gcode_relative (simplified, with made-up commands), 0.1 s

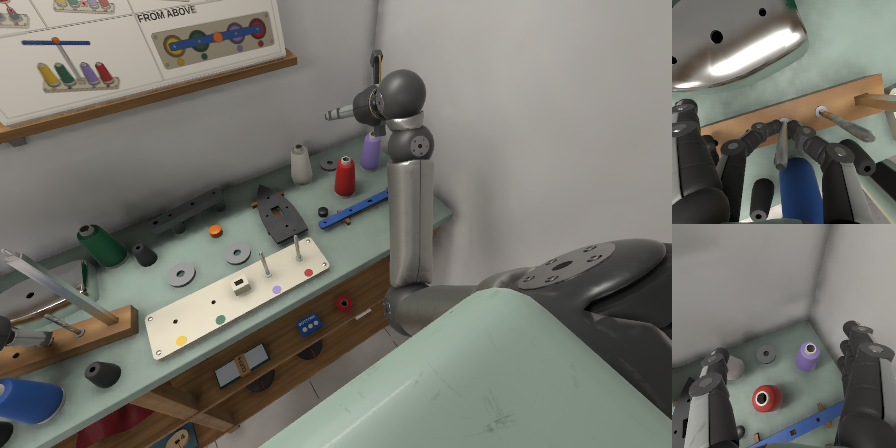R 623 -434 209, 76 -27 -58, -33 -94 1, 126, tips 0 -75 145, 23 74 147, 0 74 147, -23 74 147. L 538 305 56, 22 -13 -97, -51 -86 0, 2, tips 0 11 144, 23 -96 135, 0 -9 146, -23 -91 139. Base. Camera 119 -40 589, 53 -34 -78, -54 -84 0

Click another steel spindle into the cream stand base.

T2 G91 G1 X-1.4 Y-0.3 Z10.2 A0.0 B0.1 C1.0 S0.0
T2 M100 (index) 0.0 1.5 1.3
T2 M100 (ring) 0.0 0.3 1.0
